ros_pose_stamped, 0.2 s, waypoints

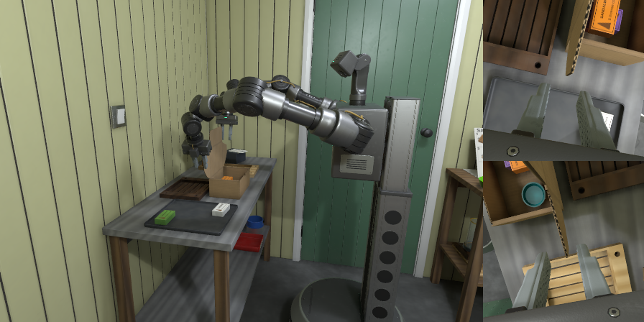R 682 -162 233, -1 22 -97, 100 4 -1, 30. L 664 210 182, 3 -43 -90, -100 -6 -1, 31. Base. Camera 148 1344 522, 28 -93 -25, -96 -29 0
right_pose: {position: {x: 0.6816, y: -0.1615, z: 0.2330}, orientation: {x: -0.689, y: -0.716, z: -0.076, w: 0.083}}
right_gripper: {position: 0.0305}
left_pose: {position: {x: 0.6638, y: 0.2099, z: 0.1818}, orientation: {x: 0.709, y: -0.669, z: 0.164, w: 0.152}}
left_gripper: {position: 0.0309}
base: {forward: 0.0000, left: 0.0000, turn_left: 0.000}

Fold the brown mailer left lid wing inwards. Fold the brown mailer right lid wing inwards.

right_pose: {position: {x: 0.6818, y: -0.1613, z: 0.2333}, orientation: {x: -0.689, y: -0.716, z: -0.076, w: 0.083}}
left_pose: {position: {x: 0.6634, y: 0.2099, z: 0.1814}, orientation: {x: 0.710, y: -0.668, z: 0.164, w: 0.151}}
base: {forward: 0.0001, left: 0.0000, turn_left: 0.000}
